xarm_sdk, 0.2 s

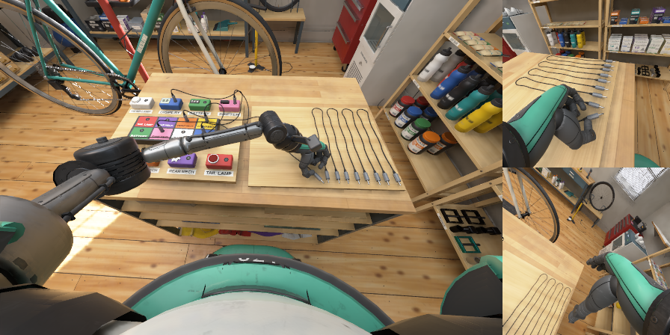R 572 -301 431, 0 0 -100, 100 0 0, 96, tips 15 -12 123, 21 106 124, 4 106 125, -13 107 122, -28 104 102. L 379 -178 28, -39 -31 -87, -62 78 0, 10, tips 17 -29 106, 18 -64 107, 6 -43 75, -10 -40 66, -21 -39 59. Base. Head 3 53. Camera 121 4 472, 51 3 -86, 5 -100 -1
right.set_servo_cartesian([572.5, -300.6, 430.6, -179.8, 0.1, 90.1])
right.set_gripper_position(850)
right.move_thumb(14.9, -12.0, 123.1)
right.move_index(21.1, 105.6, 124.2)
right.move_middle(3.9, 106.3, 125.3)
right.move_ring(-12.6, 106.7, 121.6)
right.move_little(-28.2, 104.4, 102.2)
left.set_servo_cartesian([378.7, -178.0, 27.8, 179.7, -29.7, -141.3])
left.set_gripper_position(86)
left.move_thumb(17.4, -29.0, 106.2)
left.move_index(17.6, -64.1, 107.4)
left.move_middle(6.5, -43.4, 74.6)
left.move_ring(-9.6, -40.0, 65.9)
left.move_little(-21.2, -39.1, 59.4)
base.move(0.0, 0.0, 0.0)
head.move(2.9, 52.7)

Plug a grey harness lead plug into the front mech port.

right.set_servo_cartesian([572.5, -300.6, 430.5, -179.8, 0.1, 90.1])
left.set_servo_cartesian([371.7, -185.4, 15.0, 180.0, -29.5, -144.0])
left.move_thumb(17.8, -29.1, 106.3)
left.move_index(17.5, -64.0, 107.5)
left.move_middle(6.0, -43.3, 75.2)
left.move_ring(-9.7, -40.1, 66.3)
left.move_little(-20.9, -39.2, 59.3)
